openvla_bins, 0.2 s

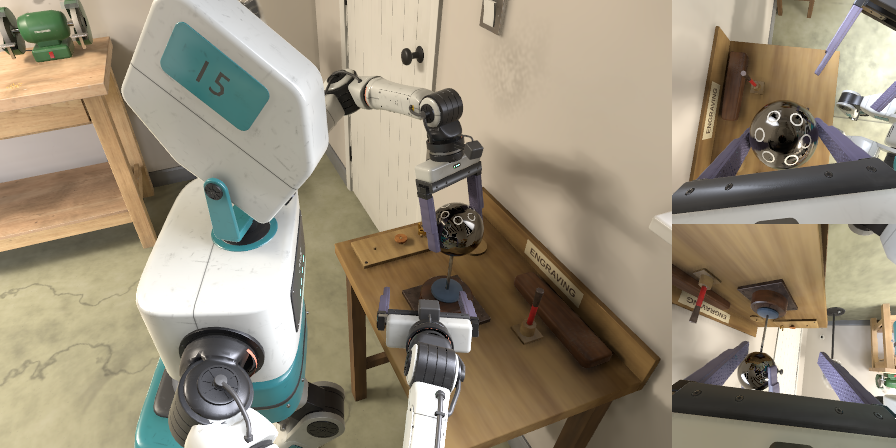R 165 137 899, 14 -23 96, -99 -4 13, 128. L 245 19 979, 21 89 41, -83 38 -41, 109. Base. Camera 872, -5 -78 -63

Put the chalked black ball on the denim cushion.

128 128 128 128 128 128 255 129 139 137 128 128 128 198 128 128 128
